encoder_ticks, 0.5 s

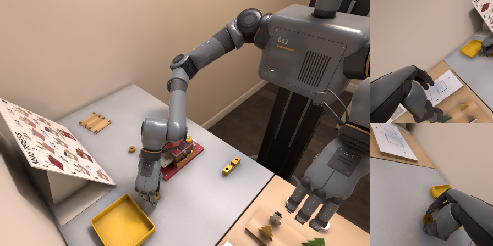R joints 46 42 -52 86 50 -52 18, 679 -125 17, 1 -1 -100, 86 52 0, 10, tips 16 27 124, 25 62 125, 6 44 66, -13 42 58. L joints 74 91 -59 114 -100 67 -134, 535 218 255, 0 -1 -100, -100 0 0, 58, tips 17 -10 124, 27 -84 125, 6 -84 124, -16 -85 121. Torso joints 668. Base. Camera 848 213 666, -50 -53 -68, -71 71 -3
2571,2527,1454,3026,2619,1460,2248,10,16,27,124,25,62,125,6,44,66,-13,42,58,2886,3088,1376,3349,911,2808,523,58,17,-10,124,27,-84,125,6,-84,124,-16,-85,121,668,0,0,2048

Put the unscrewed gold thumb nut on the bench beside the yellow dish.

2577,2540,1464,3050,2624,1437,2257,14,16,23,124,25,66,125,6,44,66,-13,42,59,2886,3089,1376,3350,912,2809,523,58,17,-9,124,27,-84,125,6,-83,125,-16,-84,121,668,0,0,2048
